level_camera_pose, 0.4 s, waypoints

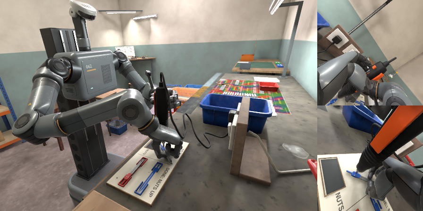R 17 357 434, -2 100 0, 99 2 12, 0, tips 16 34 108, 24 53 109, 6 45 63, -13 39 58. L -1 182 494, -30 -6 -95, -95 0 30, 37, tips 16 -23 123, 26 -77 125, 6 -77 125, -13 -37 59. Base. Camera 370, -2 37 93, 100 5 0
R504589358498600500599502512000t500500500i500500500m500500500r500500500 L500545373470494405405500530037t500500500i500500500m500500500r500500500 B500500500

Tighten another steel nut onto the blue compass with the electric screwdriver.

Rt501508496i499493495r500501500 L500545374470494405405500530022t506465487i498519496m500517494r500499500
